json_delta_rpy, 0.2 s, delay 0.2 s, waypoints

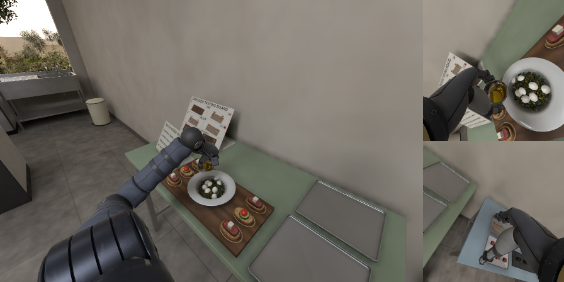R 501 -260 313, 0 0 -100, 100 0 0, 96, tips 15 -12 123, 21 106 124, 4 106 125, -13 107 122, -28 104 102. L 450 527 168, -3 31 -95, -100 -9 0, 51, tips 15 -13 124, 24 -79 125, 6 -79 125, -10 -43 56, -22 -41 51. Base. Camera 107 70 619, 54 67 -51, 78 -63 0

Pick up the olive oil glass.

{"right": {"position": {"x": -0.1, "y": -0.6, "z": 0.0}, "thumb": {"thumb_x": -0.1, "thumb_y": 0.1, "thumb_z": 0.0}}, "left": {"position": {"x": 0.5, "y": -1.6, "z": -1.4}, "rotation": {"roll": 6.4, "pitch": 0.3, "yaw": 0.1}, "grip": 0.38, "thumb": {"thumb_x": 3.2, "thumb_y": -34.7, "thumb_z": -9.1}, "index": {"index_x": -2.0, "index_y": 18.6, "index_z": -4.1}, "middle": {"middle_x": -1.0, "middle_y": 17.0, "middle_z": -4.0}, "ring": {"ring_x": -0.2, "ring_y": -0.3, "ring_z": -0.2}, "little": {"little_x": 0.4, "little_y": 0.0, "little_z": 0.0}}, "base": {"forward": 0.1, "left": 0.2, "turn_left": 0.0}}
